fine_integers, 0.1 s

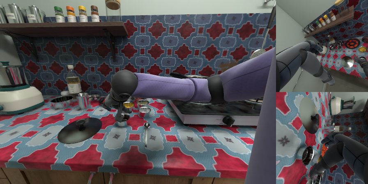R 556 -253 95, 27 -59 -76, 91 41 0, 83, tips 17 -11 104, 26 92 107, 7 92 107. L 440 -68 652, 5 0 -100, -100 0 -5, 83, tips 17 11 104, 26 -92 107, 7 -92 107. Camera 227 -65 291, 70 -65 -30, -68 -73 0
55644,-25336,9474,13585,20997,-4996,8260,1671,-1088,10420,2632,9179,10656,718,9179,10656,44027,-6755,65203,-21936,21927,-565,8260,1678,1078,10424,2632,-9179,10655,718,-9179,10655

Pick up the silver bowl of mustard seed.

56173,-24854,8531,13259,20878,-5057,8260,1666,-1081,10422,2632,9174,10657,718,9174,10657,44048,-6768,65211,-21935,21931,-563,8260,1678,1078,10424,2632,-9179,10655,718,-9179,10655
